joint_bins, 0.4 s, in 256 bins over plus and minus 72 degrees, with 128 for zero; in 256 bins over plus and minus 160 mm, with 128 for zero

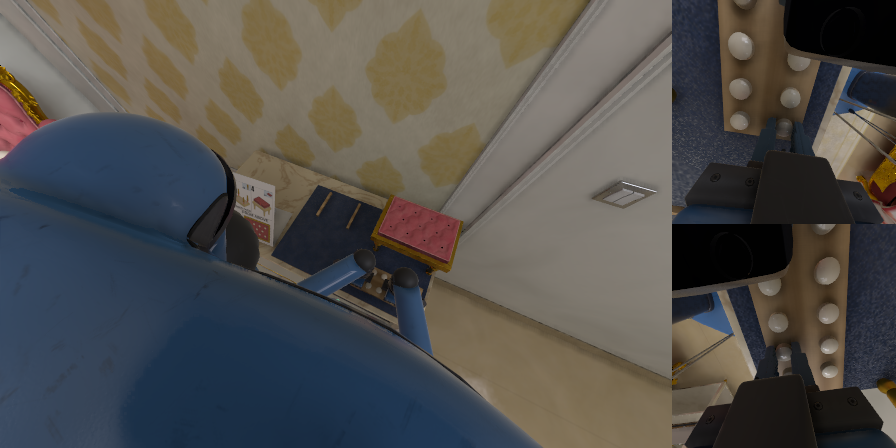R joints -35 -4 90 -1 -86 -64, 357 -44 47, 0 0 -100, 99 14 0, 22. L joints -25 -12 97 0 -84 -57, 339 88 47, 0 0 -100, -99 -14 0, 24. Torso joints 830. Base. Camera 98 15 941, 39 29 -87, 57 -82 -2

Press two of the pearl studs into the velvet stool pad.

128 128 128 128 128 128 1 128 128 128 128 128 128 1 128 128 128 128
